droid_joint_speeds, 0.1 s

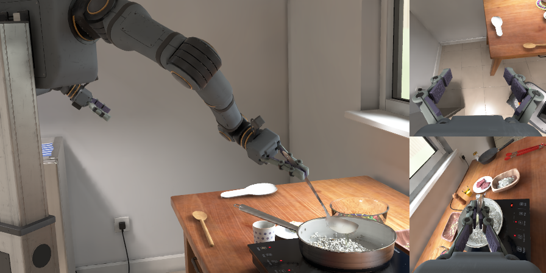R joints -40 67 108 2 -102 -16, 236 -634 282, -19 -90 -39, -78 38 -50, 2. L joints 5 39 97 73 -61 129, 570 281 318, 56 -52 -65, -73 -68 -9, 106. Torso joints 899. Camera -941 -1147 632, 82 54 -20, 54 -84 -5

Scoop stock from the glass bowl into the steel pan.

[0.21, -0.07, -0.07, -0.07, -0.05, -0.63, 1.00, 0.00, 0.00, 0.00, 0.00, 0.00, 0.00, 0.00, 0.001]
